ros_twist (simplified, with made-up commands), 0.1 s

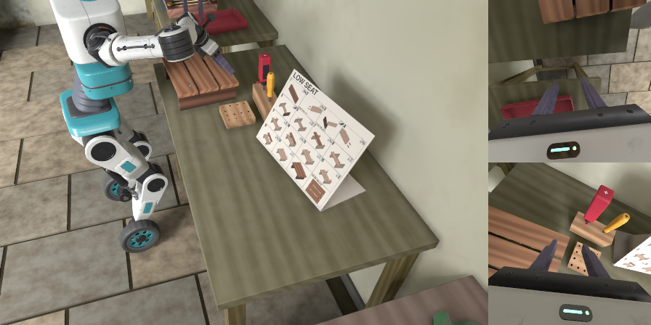R 480 -216 185, 56 1 -83, 13 -99 7, 64. L 536 281 168, 0 0 -100, -100 10 0, 56. Base. Camera -66 -1475 998, 32 64 -70, 90 -44 0

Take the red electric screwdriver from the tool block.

right_twist: {linear: {x: 0.142, y: -0.064, z: 0.037}, angular: {x: 0.07, y: -0.44, z: -0.51}}
right_gripper: {position: 0.064}
left_twist: {linear: {x: 0.000, y: 0.000, z: 0.000}, angular: {x: 0.00, y: 0.00, z: 0.00}}
left_gripper: {position: 0.056}
cmd_vel: {linear: {x: 0.000, y: 0.000}, angular: {z: 0.00}}
